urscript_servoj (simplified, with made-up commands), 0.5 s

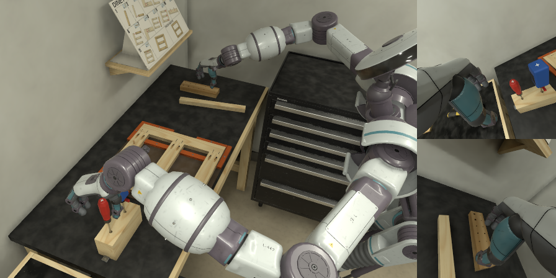R joints 125 54 -114 89 47 -57 81, 890 -425 105, 13 -7 -99, 89 -44 15, 73, tips 21 11 153, 30 104 155, 5 104 155. L joints 124 75 -82 84 79 -69 18, 775 627 331, 2 0 -100, -99 -15 -1, 70, tips 21 -12 153, 30 -103 155, 6 -103 154. Torso joints 444. Base. Camera 283 1099 1154, 27 -70 -66, -92 -38 3
right: servoj([2.1794, 0.9457, -1.9877, 1.5603, 0.8283, -0.9923, 1.4133])
right: rq_move(99)
right: set_thumb([0.021, 0.011, 0.153])
right: set_index([0.030, 0.104, 0.155])
right: set_middle([0.005, 0.104, 0.155])
left: servoj([2.1690, 1.3049, -1.4269, 1.4626, 1.3805, -1.2119, 0.3190])
left: rq_move(104)
left: set_thumb([0.021, -0.012, 0.153])
left: set_index([0.030, -0.103, 0.155])
left: set_middle([0.006, -0.103, 0.154])
set_torso([0.444])
set_base([0.000, 0.000, 0.0000])

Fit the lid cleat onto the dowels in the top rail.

right: servoj([2.1934, 1.0014, -1.9954, 1.5569, 0.9885, -0.7460, 1.0199])
left: servoj([2.1700, 1.3041, -1.4262, 1.4603, 1.3811, -1.2123, 0.3173])
left: set_thumb([0.021, -0.013, 0.153])
left: set_index([0.030, -0.102, 0.155])
set_base([0.000, 0.000, -0.0002])
